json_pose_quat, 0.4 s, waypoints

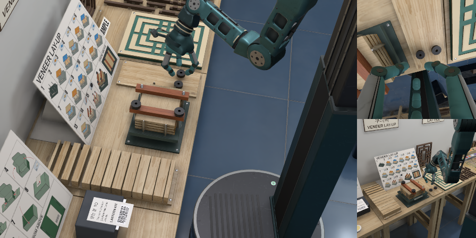R 364 -173 113, -8 2 -100, -83 -55 5, 40, tips 0 -29 153, 25 14 153, -24 14 152. Base. Camera 479 1251 1487, -6 -66 -75, -100 1 7
{"arm": {"position": [0.364, -0.173, 0.113], "rotation": [0.009, 0.879, -0.474, -0.040], "gripper": 0.040, "thumb": [0.000, -0.029, 0.153], "index": [0.025, 0.014, 0.153], "middle": [-0.024, 0.014, 0.152]}, "base": [0.000, 0.000, 0.000]}

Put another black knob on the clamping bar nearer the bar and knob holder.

{"arm": {"position": [0.354, -0.243, 0.063], "rotation": [0.002, 0.917, -0.398, -0.001], "gripper": 0.041, "thumb": [0.000, -0.028, 0.153]}}
